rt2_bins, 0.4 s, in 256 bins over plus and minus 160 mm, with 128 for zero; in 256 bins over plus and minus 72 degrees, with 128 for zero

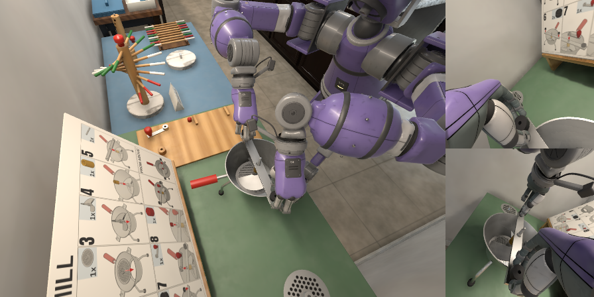R 518 -42 959, 0 1 -100, 58 81 0, 24, tips 15 27 124, 24 65 126, 6 66 125, -10 41 66. L 600 157 959, 0 0 -100, -58 -82 0, 23, tips 15 -28 125, 24 -66 126, 6 -66 126, -10 -40 66. Base. Camera 823 220 1448, -35 -44 -83, -78 63 0

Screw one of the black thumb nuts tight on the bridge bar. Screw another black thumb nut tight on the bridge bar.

0 127 128 127 128 128 110 237 128 132 127 128 125 127 128 126 127 128 128 127 128 128 128 128 128 110 239 129 121 126 128 131 127 128 131 127 128 128 126 128 128 128
